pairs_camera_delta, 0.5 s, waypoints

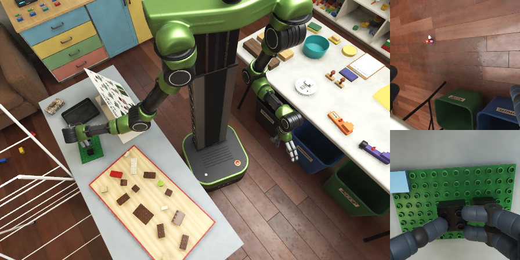R -620 68 1423, 4 46 89, 42 80 -43, 14, tips 0 -16 130, 12 15 131, -12 15 131. L 485 116 1320, 24 84 49, -31 -41 86, 126, tips 0 75 145, 12 -74 147, -12 -73 147. Base. Camera 2107, -3 -47 -88

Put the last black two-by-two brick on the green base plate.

R: position x=-18 y=-1 z=+26 rotation rx=+0.3 ry=+0.4 rz=+1.6 grip=-14 thumb thumb_x=+0 thumb_y=+21 thumb_z=-16 index index_x=+0 index_y=-17 index_z=-10 middle middle_x=+0 middle_y=-16 middle_z=-10 | L: position x=+0 y=+0 z=+0 rotation rx=+0.1 ry=+0.0 rz=+0.0 | base forward=+0 left=+0 turn_left=+0.0
